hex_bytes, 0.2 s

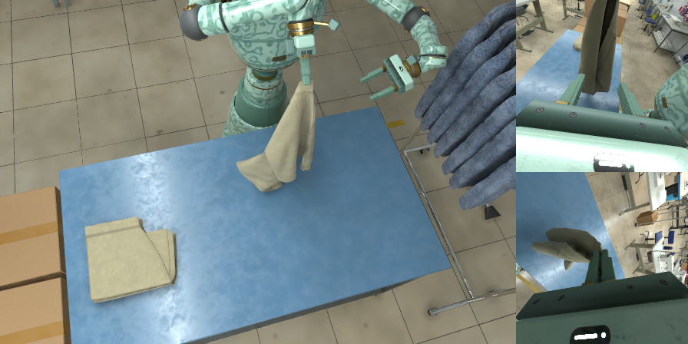R 180 871 684, 19 76 -62, 3 -64 -77, 3. L 407 1011 768, -86 41 -30, -33 0 95, 60. Base. Camera 1497, 5 91 42, 100 -6 0

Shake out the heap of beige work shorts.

80480E7FA8007E89ACF8B80080080080080080073E800800800
